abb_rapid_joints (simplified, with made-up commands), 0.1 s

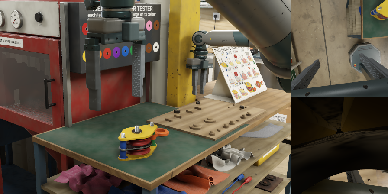R joints 86 51 -89 58 -90 87 -149, 706 -544 69, 0 1 -100, -41 -91 -1, 34. L joints -10 116 23 125 118 -85 42, 409 417 283, 0 0 -100, 0 -100 0, 128. Torso joints 733. Base. Camera -68 985 474, 56 -79 -25, -81 -58 2
T_ROB_R: MoveAbsJ [86.1,51.0,-89.0,57.6,-90.4,86.7,-149.0], v10, fine, tool0;
T_ROB_R: g_MoveTo 33.7;
T_ROB_L: MoveAbsJ [-9.8,115.8,23.3,125.4,117.5,-84.7,41.7], v10, fine, tool0;
T_ROB_L: g_MoveTo 128.0;
Set_torso [733.0];
Set_base [0.0,0.0,0.0];

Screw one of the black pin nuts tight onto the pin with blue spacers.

T_ROB_R: MoveAbsJ [85.7,51.1,-89.1,57.8,-90.8,85.9,-149.0], v50, fine, tool0;
Set_base [0.0,-0.2,0.0];
